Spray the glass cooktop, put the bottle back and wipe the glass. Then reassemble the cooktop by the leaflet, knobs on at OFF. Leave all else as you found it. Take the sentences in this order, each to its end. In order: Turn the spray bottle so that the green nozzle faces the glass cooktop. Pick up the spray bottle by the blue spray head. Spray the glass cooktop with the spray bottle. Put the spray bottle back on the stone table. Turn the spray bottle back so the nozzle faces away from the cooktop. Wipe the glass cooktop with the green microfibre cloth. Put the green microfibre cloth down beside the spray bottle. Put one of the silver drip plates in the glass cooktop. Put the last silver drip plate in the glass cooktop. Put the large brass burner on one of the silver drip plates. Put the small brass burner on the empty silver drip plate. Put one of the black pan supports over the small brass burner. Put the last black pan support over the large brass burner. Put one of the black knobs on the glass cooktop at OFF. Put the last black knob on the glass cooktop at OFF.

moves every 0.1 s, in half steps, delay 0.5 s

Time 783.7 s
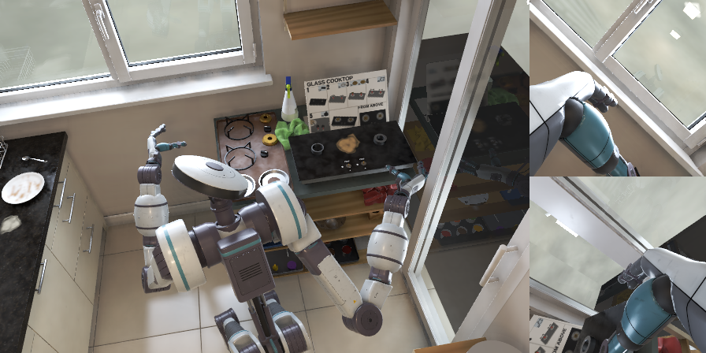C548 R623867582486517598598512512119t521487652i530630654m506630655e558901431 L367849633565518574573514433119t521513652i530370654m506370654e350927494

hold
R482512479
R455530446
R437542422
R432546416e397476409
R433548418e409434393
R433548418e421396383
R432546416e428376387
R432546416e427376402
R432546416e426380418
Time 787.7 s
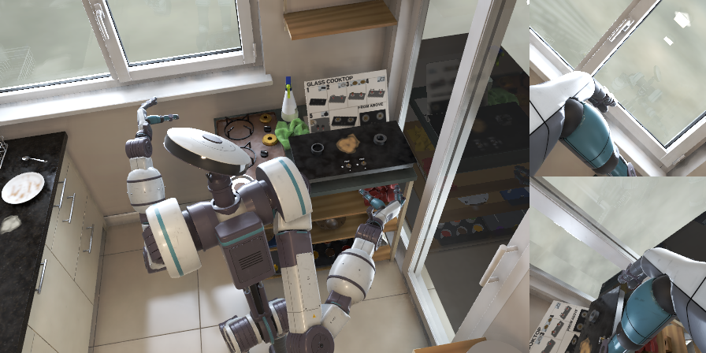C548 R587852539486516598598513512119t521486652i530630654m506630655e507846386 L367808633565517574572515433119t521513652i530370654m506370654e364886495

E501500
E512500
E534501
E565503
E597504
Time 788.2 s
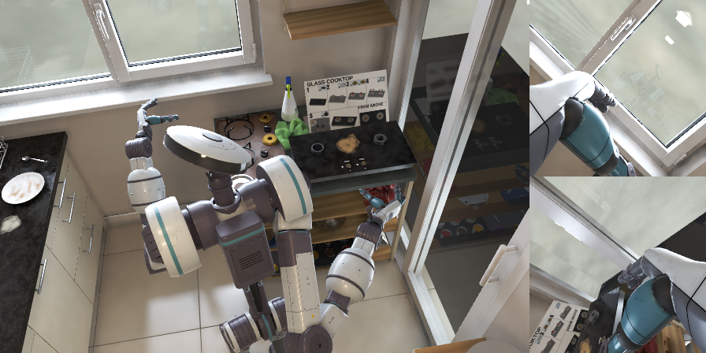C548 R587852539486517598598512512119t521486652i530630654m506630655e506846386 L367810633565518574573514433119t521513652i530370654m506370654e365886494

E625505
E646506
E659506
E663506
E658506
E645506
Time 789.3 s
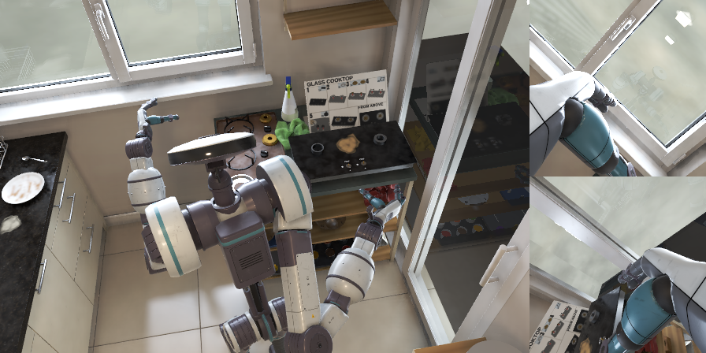C548 R587852539486517598598512512119t521486652i530630654m506630655e506846386 L367809633565518574573514433119t521513652i530370654m506370654e365886494

hold
hold
hold
hold
hold
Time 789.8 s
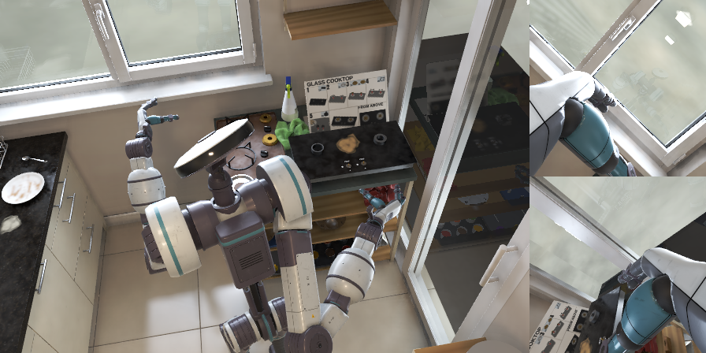C548 R587852539486517598598512512119t521486652i530630654m506630655e506846386 L367809633565518574573514433119t521513652i530370654m506370654e365886494

B500500497
B501498489
B502497479
B503495468
B504493458
B505492449
L502500501 B505491442
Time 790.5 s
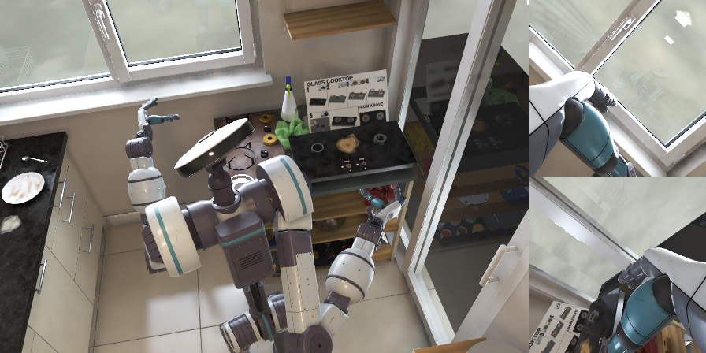C548 R588851538486516598599512512119t521486652i530630654m506630655e506846386 L368809634566518573572514432119t521513652i530370654m506370654e365886494

B505490435
B506489429
B507488423
B507487420
B507487418
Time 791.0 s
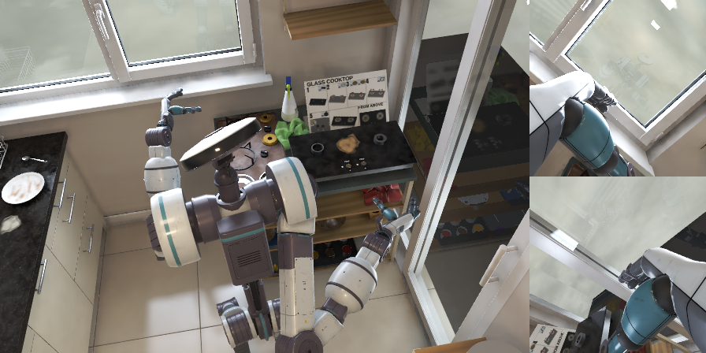C548 R600851521500517599599513498119t521486652i530630654m506630655e499846383 L397809647575518563562514423119t521513652i530370654m506370654e372886508

B507487417
B507487417
B507487418
B506488421
B506488426
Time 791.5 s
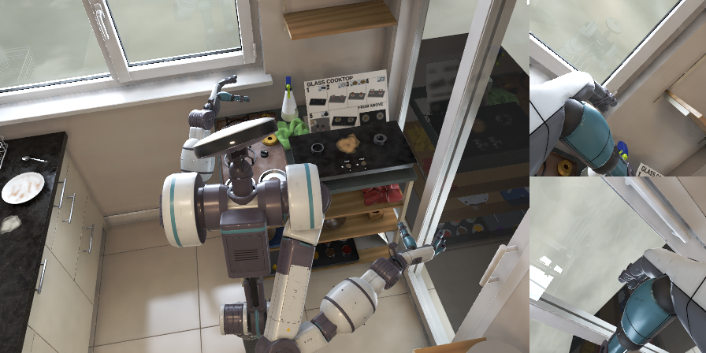C548 R618851481530517594594512468119t521486652i530630654m506630655e479846379 L462810662591518538536514408119t521513652i530370654m506370654e399886538

B506489432
B505490438
B505492446
R500500500 B504493454
B503494463
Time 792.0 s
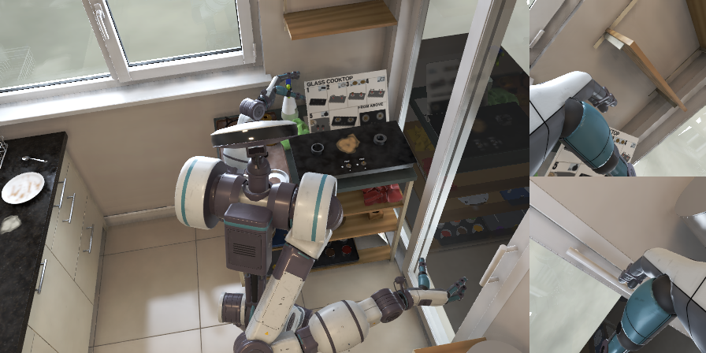C548 R624852442553517583582513445119t521486652i530630654m506630655e464846380 L520810658598518512510514401119t521513652i530370654m506370654e424886553

B502496473
B502498484
hold
hold
hold
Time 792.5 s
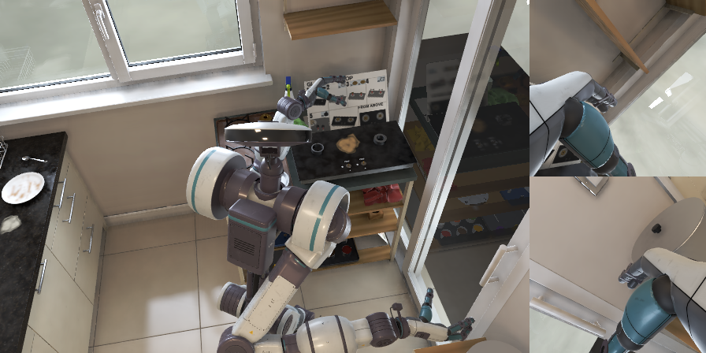C548 R620852411570517570569513428119t521486652i530630654m506630655e450846385 L566809644598518491489514402119t521513652i530370654m506370654e452886563

hold
hold
hold
hold
hold
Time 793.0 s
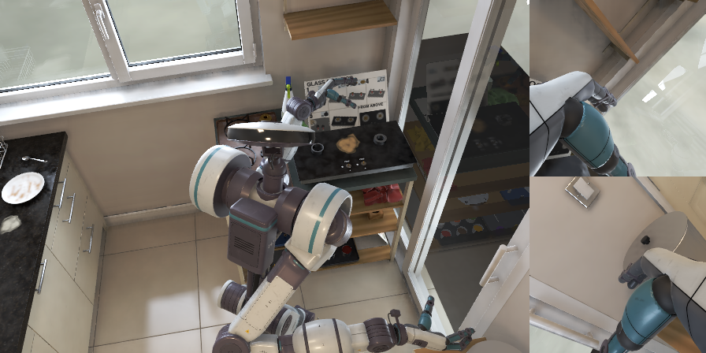C548 R619851407572516568567512426119t521486652i530630654m506630655e448846386 L571809642598518489486514402119t521513652i530370654m506370654e455886563

L474508514512506510500t500498501i500502501m500502500
L448516530521512519500t500495501i500505501m500506500
L432520541526514524500t500492501i500508501m500509500
L432522541526514524500t500491501i500509500m500510500
L435520539526514524500t500490500i500510500m500510500
L439518538526514524500t500490500i500510500m500510500
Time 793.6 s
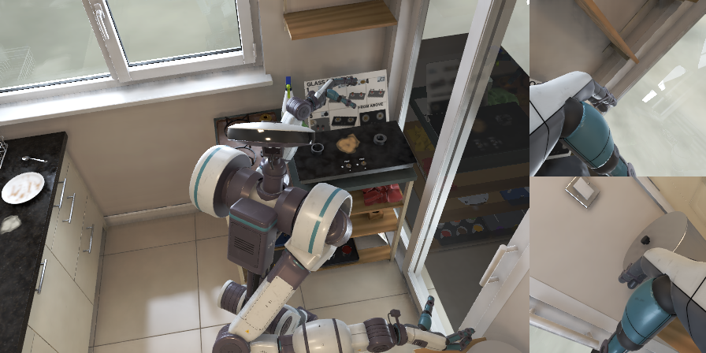C548 R619852407572516568566512426119t521486652i530630654m506630655e448846386 L571809642598518489486514402119t521513652i530370654m506370654e455886563

L442514542526514524500t500489500i500510500m500511500
L442512546526514524500t500489500i500510500m500511500
L445506551526514524500t500489500i500510500m500511500
L448502553526514524500t500490500i500510500m500510500
L452500556526514524500t500491500i500510500m500510500
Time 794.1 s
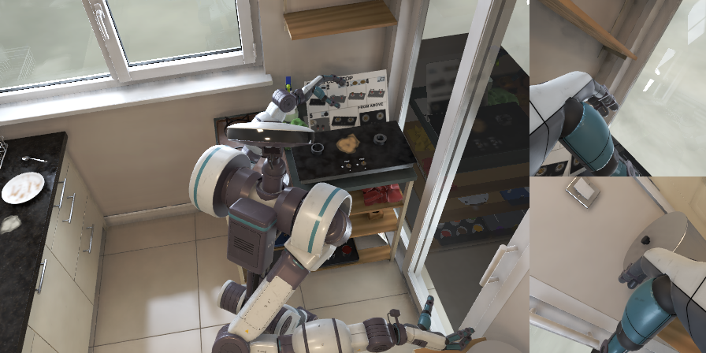C548 R619851407572516568567512426119t521486652i530630654m506630655e448846386 L556815650591539485471530409098t522502654i530383655m506382654e430877579

L454498558526514524500t500492500i500505500m500505500
L454496558526514524500t500498500i500504500m500504500
L456498557526514524500t500498500
L458502555526514524500t500497499i500505499m500502499
L464506554526514524500t499500500i500501500m500501500
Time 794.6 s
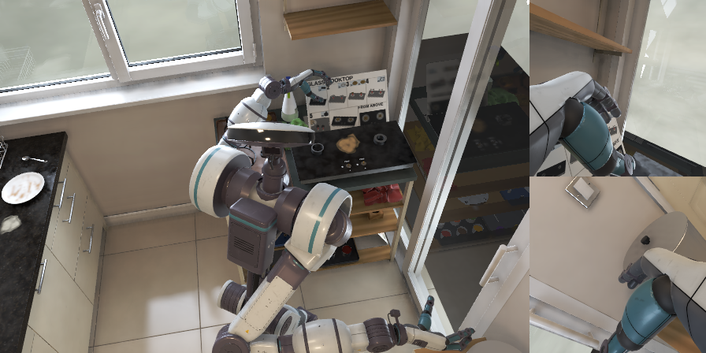C548 R619851407572516568567512426119t521486652i530630654m506630655e448846386 L540819664576564487451543424061t522483653i530401655m506401655e410859593

L468510552526512524500t499500500i500499500m500499500
L470514551526512524500m500499500
L473518549526512524500t500499500
L475520548526514524500
L477524548526514526500
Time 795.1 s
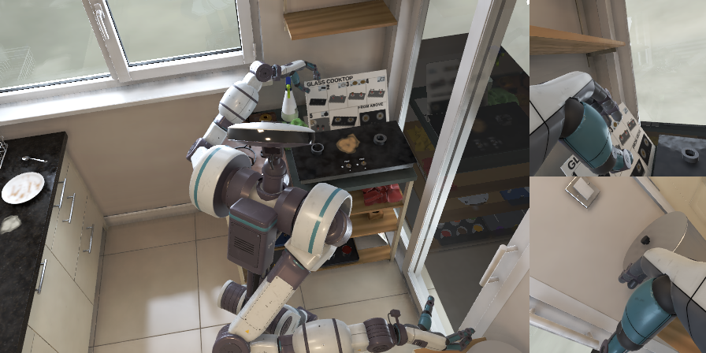C548 R619852407572516568566512426119t521486652i530630654m506630655e448846386 L528820679559581496432547443048t522477653i530409654m506407654e405845602

L477522548526512526500
L477522548528512524500
L477524546528514524500
L477524548526514524500
L477524548526512524500
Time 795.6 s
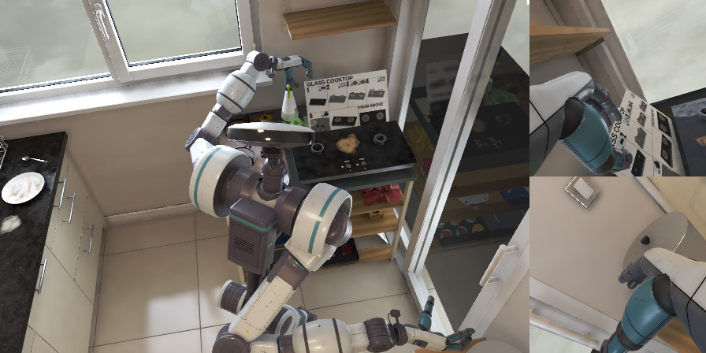C548 R619852407572516568566512426119t521486652i530630654m506630655e448846386 L520824691542590509418542461050t521477653i530407655m506406654e406838606

L477524546526512524500
L475526546526512524500
L477522546528514524500
L477526546528514524500
L477526546526512524500
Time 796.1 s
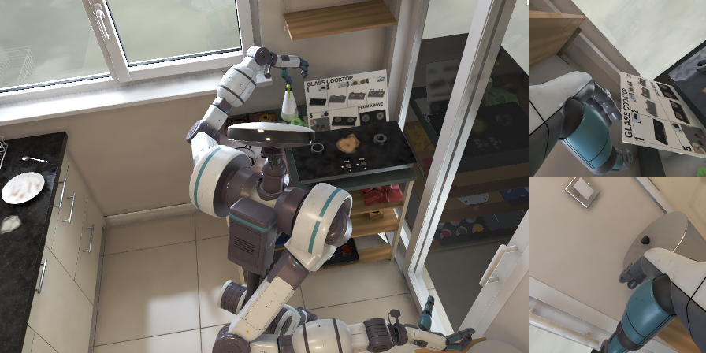C548 R619852407572516568566512426119t521486652i530630654m506630655e448846386 L513831705524593527406530481050t521477653i530407655m506406654e408832610

L477524544524512523500
L486516527517508516500
L493506509
hold
L500498500
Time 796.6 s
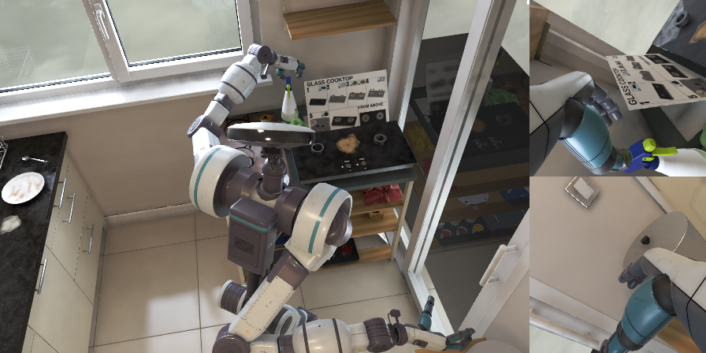C548 R619852407572516568566513426119t521486652i530630654m506630655e448846386 L506838719507587549400509499050t521477653i530407655m506406654e411827613

L502502500t500498500i500502500m500501500
L506520497i500501500m500500501
L509538494500502500500t501492499i500505499m500502500
L508544501t500499500i500501500m500502500
L504538510t500501500
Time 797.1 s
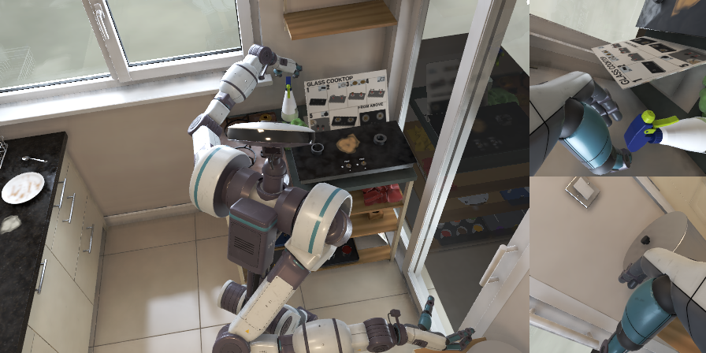C548 R619852407572516568566513426119t521486652i530630654m506630655e448846386 L503840725502582557400500504050t521477653i530407655m506406654e411826613

L500534514
L500532514
L501520508
hold
hold
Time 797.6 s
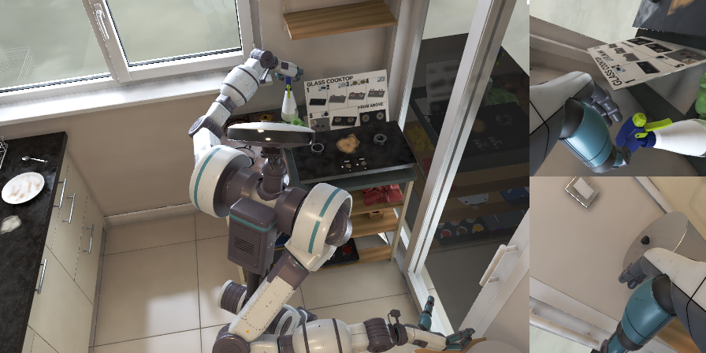C548 R619852407572517568566513426119t521486652i530630654m506630655e448846386 L504847725502582557400500505043t522473653i530410654m506408654e412829612

Lt500499500i500502500m500501500
Lt500495500i500505500m500505500
Lt500492500i500508500m500508500
Lt500490500i500510500m500510500
Lt500490500i500511500m500511500
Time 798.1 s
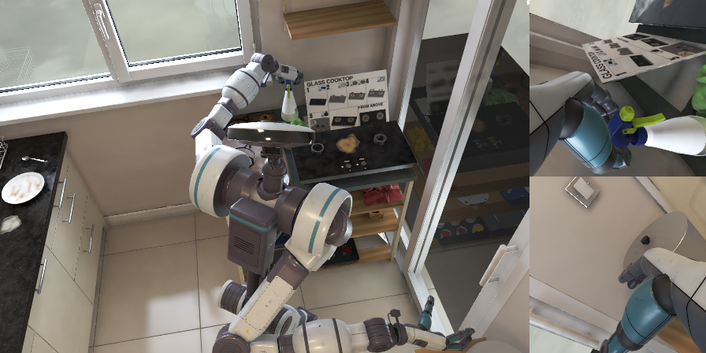C548 R619852407572517568566512426119t521486652i530630654m506630655e448846386 L505852727503582557400500505045t521475653i530409655m506409654e414831612

Lt500491500i500505500m500505500
Lt500503500i500502500m500505500
Lt500497499i500504499m500501500
Lt501489497i500509498m500503499
Lt502481495i500512497m500504498
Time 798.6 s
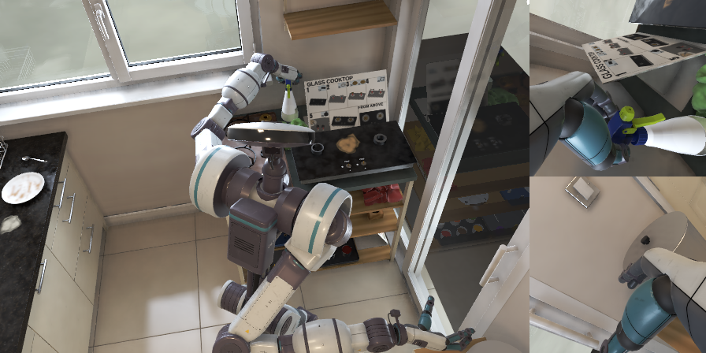C548 R619852407572516568566513426119t521486652i530630654m506630655e448846386 L504852727502582557400500505030t521467653i530417655m506417654e414831612

Lt502480494i500512496m500505497
Lt502480495i500513496m500506498
hold
hold
Lt501481494
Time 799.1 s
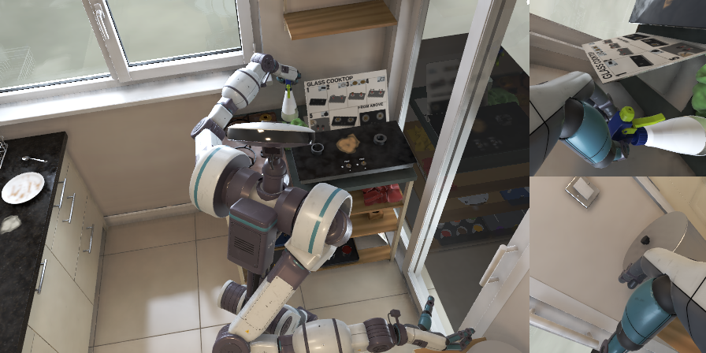C548 R619852407572516568566513426119t521486652i530630654m506630655e448846386 L504852727502582557400500505021t521464653i530423655m506423655e413831612

hold
L500490502500498500500
L502482502500492500500
L504482499500480500500
L504490497500470500500
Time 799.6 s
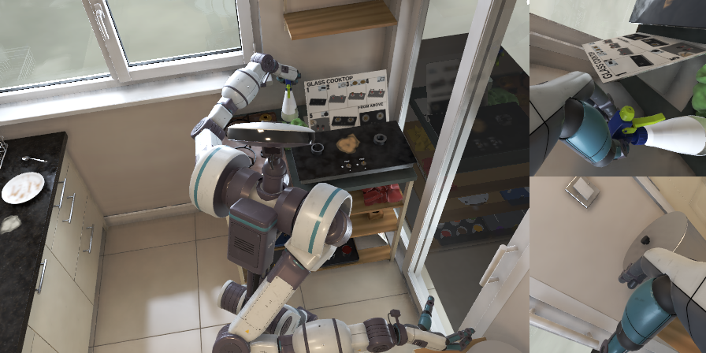C548 R619852407572516568566513426119t521486652i530630654m506630655e448846386 L504852727503582557400500505019t522463653i530423655m506423655e413831612

L505494495500466500500
L506494497502464500500
L506496499502464500500
L506500499500464500500
L504498499500464502500
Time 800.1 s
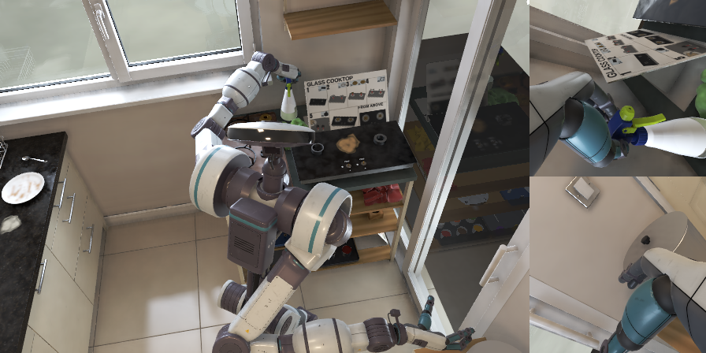C548 R619851407572516568566512426119t521486652i530630654m506630655e448846386 L505850727497582557400500495019t522463653i531423655m506423655e414831612

L506498497502462502500
L506496497502462502500
L506496499502464502500
L504496501500464502500
L504498501500464502500
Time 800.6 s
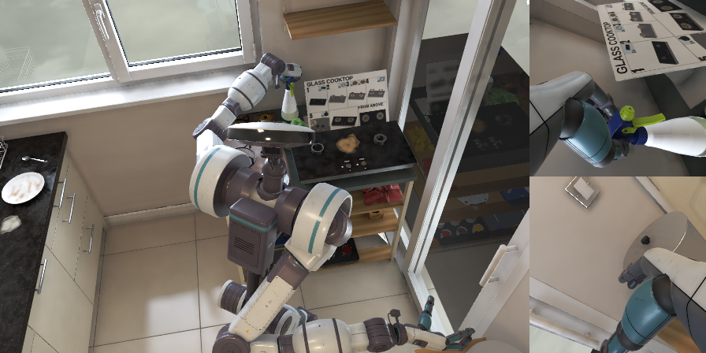C548 R619851407572517568566512426119t521486652i530630654m506630655e448846386 L505850727481582553406500466019t522463653i531423655m506423655e416832612

L506496499500464500500
L506498499500464502500
L504500499500466502500
L504502499500472502500
L502510500500484502500e519496503
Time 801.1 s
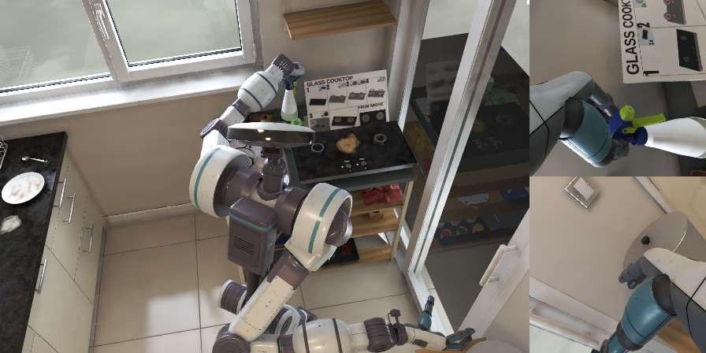C548 R619852407572517568566512426119t521486652i530630654m506630655e448846386 L505850727464582544422500437019t522463653i531423655m506423655e424834613

L500518500500494502500t501486497i499510497m500505498e504500499
L498514498t500495499i500504499m500502499
Lt501500500i500499500m500499500
L502506498t501500500
Lt501500500i500499500m500499500
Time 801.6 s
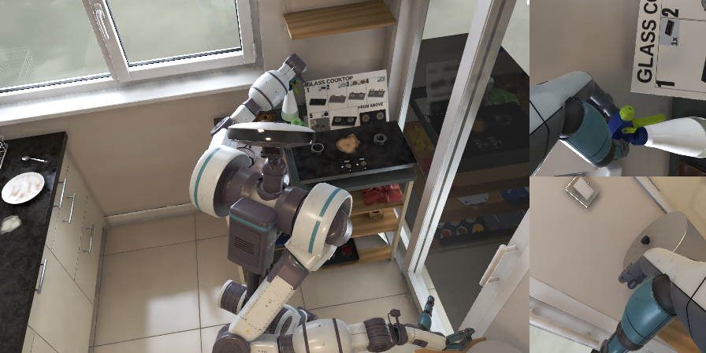C548 R619852407572517568566513426119t521486652i530630654m506630655e448846386 L506850726452582531446500416019t522463653i531423655m506423655e436833614

Lt501501500i500499500m500499500
Lt501503500i500497500m500497500
Lt500507499i500492499m500493499
Lt500509499i500490499m500491499
Lt500507500i500492500m500492500
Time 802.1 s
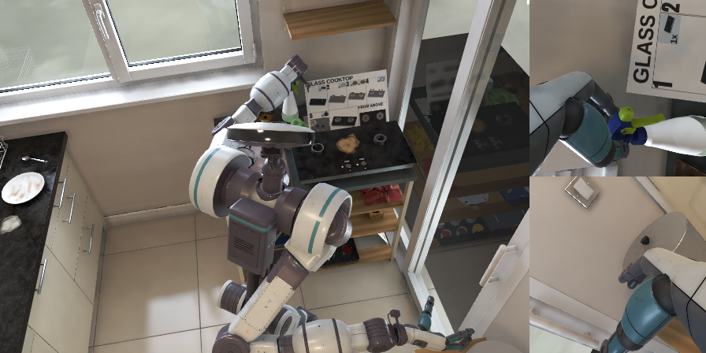C548 R619852407572516568566513426119t521486652i530630654m506630655e448846386 L505852726451582531447500415023t521465653i530422655m506421655e436833614

hold
Lt500501500
hold
hold
hold
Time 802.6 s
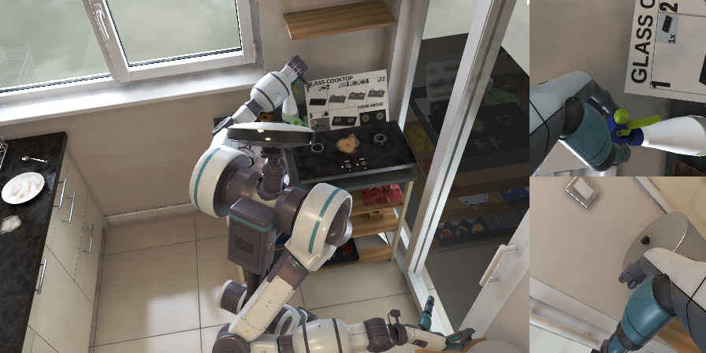C548 R619852407572516568566512426119t521486652i530630654m506630655e448846386 L506853726451582530447500415037t521471653i530414654m506414654e436833614

L513464492502498498500t500501501i499498500m500498500
L522432482501496494500t500505501i499495500m500495500
L518440475503492483500t500508500i500492500m500492500
L504480473504488473500t500510500i500490500m500490500
L492508473505486467500t500511500i500489500m500489500
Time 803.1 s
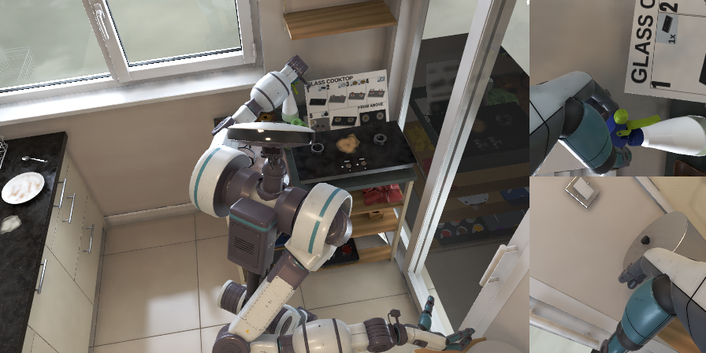C548 R619852407572516568566512426119t521486652i530630654m506630655e448846386 L506853726451582530447500415044t521475653i530410655m506410655e436833614

L490508475507484465500t500510500i500490500m500490500
L490510475507482465500
L492510473505484465500
L494510473505484465500
L494512473507484465500
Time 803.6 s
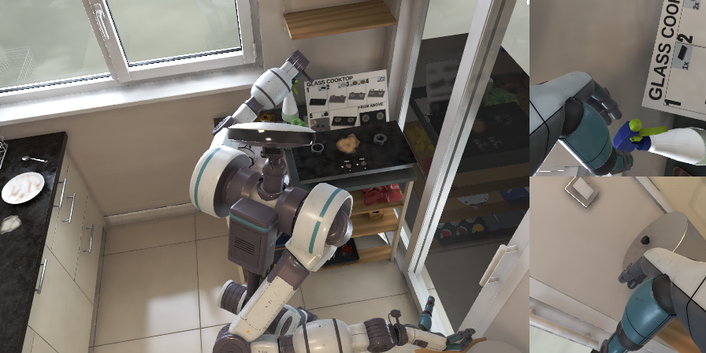C548 R620852406572517568566513426119t521486652i530630654m506630655e448846386 L509843721459586530452508413060t521482653i530402655m506401655e435833613

L494512473507484465500e470546466
L492512473505484467500
L494510473507484467500
L493514471507484465500
L493518471505484465500
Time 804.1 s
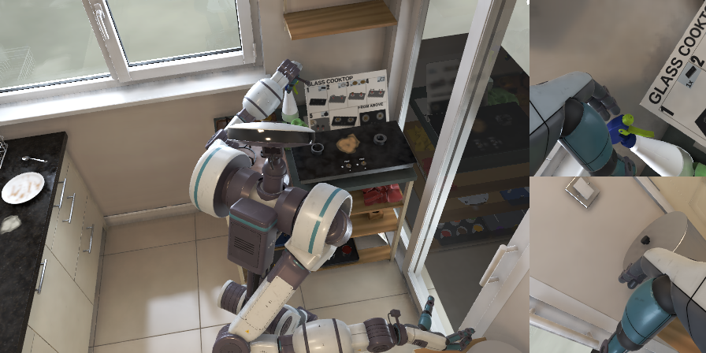C548 R619852407572516568566513426119t521486652i530630654m506630655e448846386 L508845715485594531470525408080t521492653i530392655m505392655e426846606

L496520472503484465500m501503500
L496524474503484465500m501506500
L496528474503484465500m500508500
L492530475503484465500m499510500
L488530478500484464500m498512501
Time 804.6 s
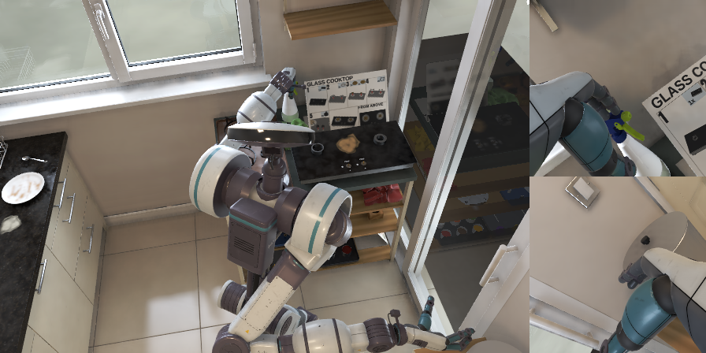C548 R619852407572516568567513426119t521486652i530630654m506630655e448846386 L507847707514592537497538408082t521492653i530392655m505388654e419861594

L485532482498484464500m497514501e507548444
L484534490496484464500m497516501e514544447
L486538502496484464500m496518500e526540449
L490542514496484462500m496518500e539538451
L495544521496484460500m496513500e548534456
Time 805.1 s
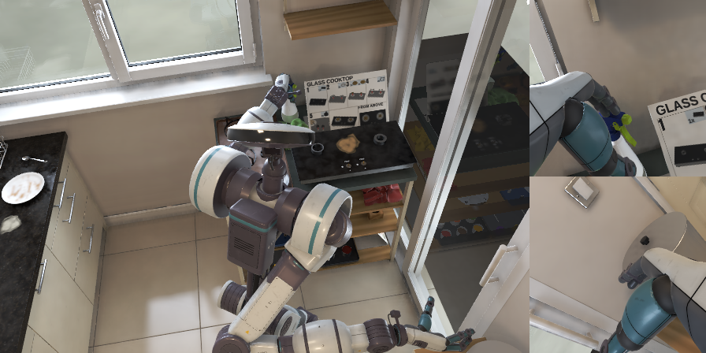C548 R619852406572516568566513426119t521486652i530630654m506630655e448846386 L506848700534582547520542412084t521492653i530392655m508384654e419872582

L493514521502484461500m500495501
L492514515502484463500m500491501
L492516513505482465500m501493500
L492516515507482465500e553520463
L495520517507482465500e527512476
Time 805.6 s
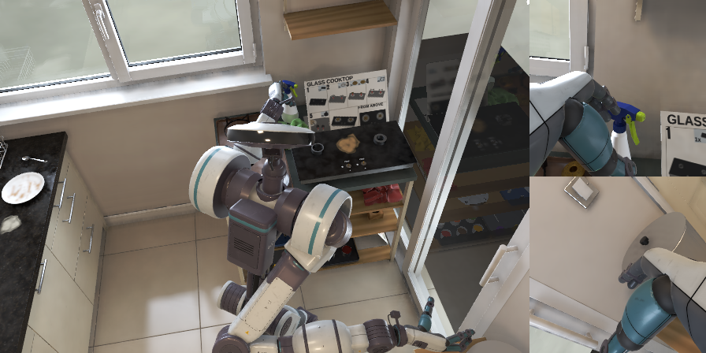C548 R619852407572517568566512426119t521486652i530630654m506630655e448846386 L502853699552564557547534418076t521492653i530392655m505401654e425886566

L493520519507482465500m500499500e506504489
L493520517507482465500e503502493
L495518517507484465500e505502495
L497516517507484465500e508502499
L495516517507482465500e509500503
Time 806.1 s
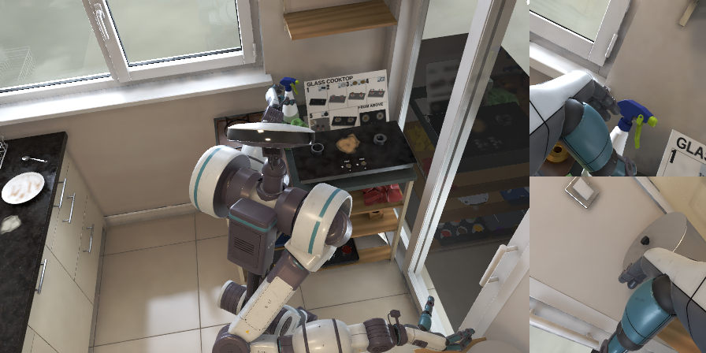C548 R619852406572516568566513426119t521486652i530630654m506630655e448846386 L501855703561545566565519426080t521492653i530392655m506393655e436890558

L495518517507482465500e509498505
L495516517507484465500e521498503
L495516517505486467500e541500493
L498512511503490479500e539502492
hold
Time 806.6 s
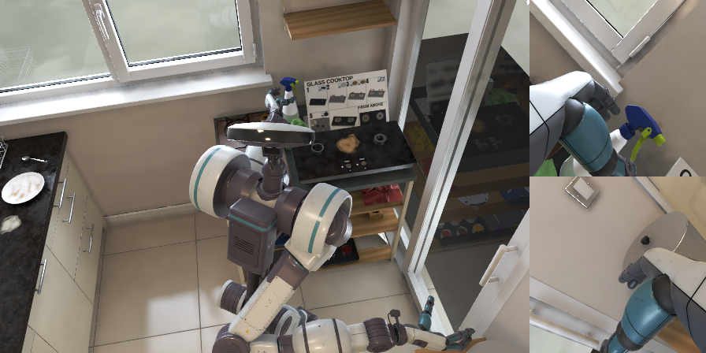C548 R619852407572516568566513426119t521486652i530630654m506630655e448846386 L499858708561520577578500438080t521492653i530392655m506392655e437891556

hold
hold
hold
hold
L513500518500494500500
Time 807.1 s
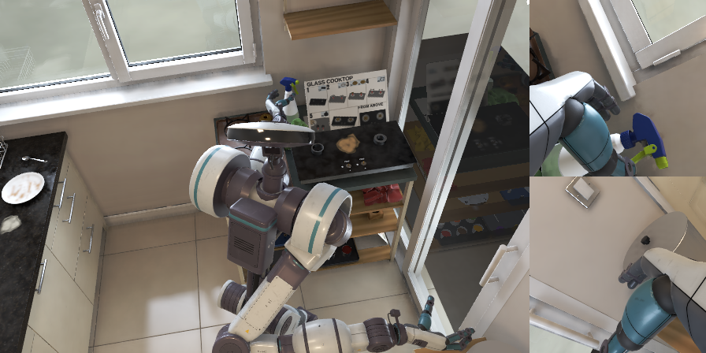C548 R619852407572517568566513426119t521486652i530630654m506630655e448846386 L498862713553500584583479448080t521492653i530392655m506392655e443891556

L526498534500490500500
L533498541500492500500
L527502540e532478533
L522502537e521478533
L515500534e519480529
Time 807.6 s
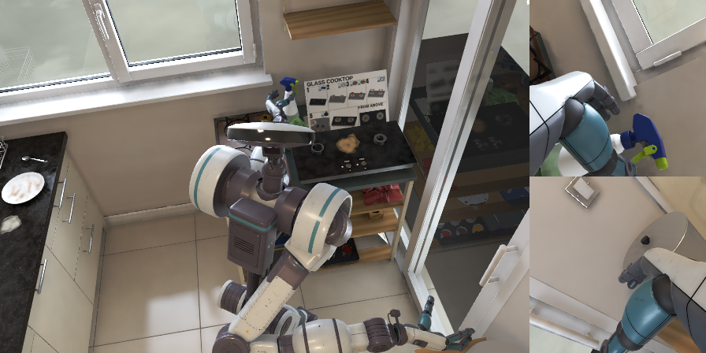C548 R619852407572516568566513426119t521486652i530630654m506630655e448846386 L497862713553500585583479448080t521492653i530392655m506392655e445891556

L511500520e513488518
hold
hold
Lt500499500m500502500
Lt500495500i500504500m500505500
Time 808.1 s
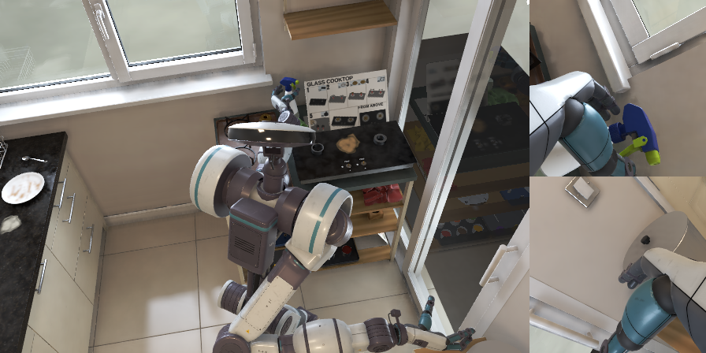C548 R619852407572516568566513426119t521486652i530630654m506630655e448846386 L504861723549500587585479452080t521492653i530392655m506392655e454886563

Lt500492500i500507500m500508500
Lt500490500i500510500m500510500
Lt500489500i500510500m500511500
Lt500503500i500511500m500511500
Li500511500m500500499
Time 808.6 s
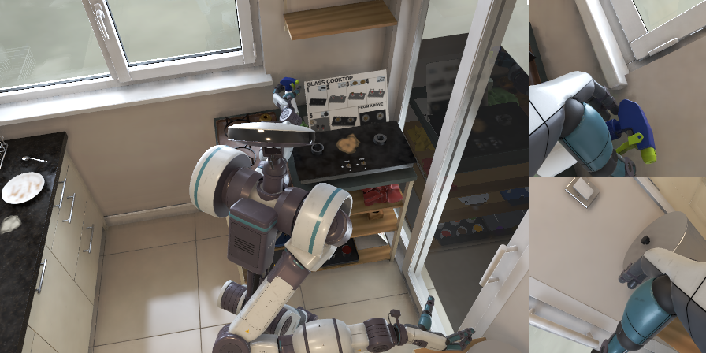C548 R619852407572516568566513426119t521486652i530630654m506630655e448846386 L505861725549500587585479452080t521492653i530392655m506392655e456884566

Lm500498499
Li500506500
Lt500495500i500502499m500503500
Lt500490500i500503499m500506500
Lt501489500i500504499
